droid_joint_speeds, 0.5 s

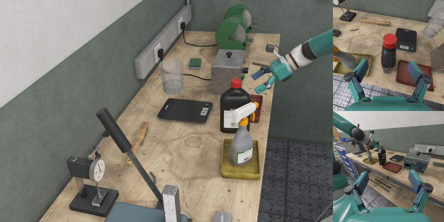R joints 10 11 124 72 74 45, 417 -70 262, 15 99 -7, 99 -15 0, 96. L joints -2 -12 139 90 -59 112, 379 415 209, 45 69 -57, 84 -54 0, 96. Torso joints 541. Camera -501 1176 832, 77 -35 -53, -45 -89 -8

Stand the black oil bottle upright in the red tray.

[0.00, 0.00, 0.00, 0.00, 0.00, 0.00, 0.00, 0.43, 0.29, -0.07, -0.47, 0.29, 0.32, 0.00, 0.000]
